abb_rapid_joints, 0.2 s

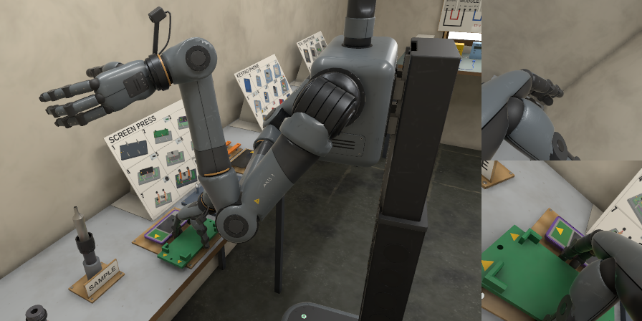R joints 45 -4 -87 76 7 -89 106, 431 193 826, 0 0 -100, 99 -16 0, 86, tips 17 -4 124, 28 98 125, 6 99 125, -13 40 67. L joints 25 19 14 140 -23 -99 108, 484 432 1347, 98 6 -17, 9 -98 16, 96, tips 17 13 122, 29 -106 123, 6 -107 125, -18 -107 121. Torso joints 731. Base. Camera -34 920 1545, 34 -81 -48, -93 -37 -3
T_ROB_R: MoveAbsJ [45.2,-4.0,-86.9,75.5,7.4,-88.7,105.9], vmax, fine, tool0;
T_ROB_R: g_MoveTo 86.3;
T_ROB_R: Set_thumb [16.9,-4.1,123.6];
T_ROB_R: Set_index [28.3,98.0,125.0];
T_ROB_R: Set_middle [5.6,99.4,124.6];
T_ROB_R: Set_ring [-13.1,40.1,67.0];
T_ROB_L: MoveAbsJ [25.1,19.2,14.3,140.1,-22.7,-98.5,107.8], vmax, fine, tool0;
T_ROB_L: g_MoveTo 96.0;
T_ROB_L: Set_thumb [16.9,12.6,122.0];
T_ROB_L: Set_index [29.1,-106.0,123.5];
T_ROB_L: Set_middle [5.6,-106.9,124.6];
T_ROB_L: Set_ring [-18.0,-107.0,121.0];
Set_torso [730.6];
Set_base [0.0,0.0,0.0];

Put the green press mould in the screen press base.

T_ROB_R: g_MoveTo 85.1;
T_ROB_R: Set_thumb [16.5,-5.0,123.7];
T_ROB_R: Set_index [28.2,99.3,124.9];
T_ROB_R: Set_middle [5.6,94.0,124.6];
T_ROB_R: Set_ring [-13.1,40.8,67.1];
